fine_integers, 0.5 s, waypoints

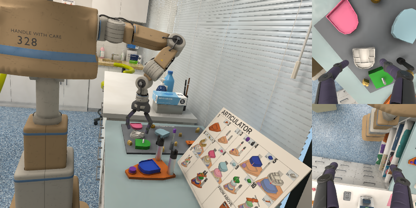R 285 -197 424, 0 0 -100, 0 100 0, 126, tips 0 -74 146, 0 74 147. L 148 416 51, 0 0 -100, 59 81 0, 77, tips 0 47 146, 0 -46 147. Base. Camera 1106 102 509, -88 36 -30, 33 93 15
28536,-19651,42391,-14,-31386,1,12610,0,-7439,14612,0,7363,14674,14794,41558,5056,9748,29848,1,7659,0,4710,14587,0,-4609,14670,0,0,0

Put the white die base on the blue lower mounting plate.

28487,-19631,42412,-15,-31379,9,12610,0,-7436,14613,0,7360,14675,14854,41564,3673,9635,29894,-22,7005,0,4584,14587,0,-4505,14670,-2,7,1
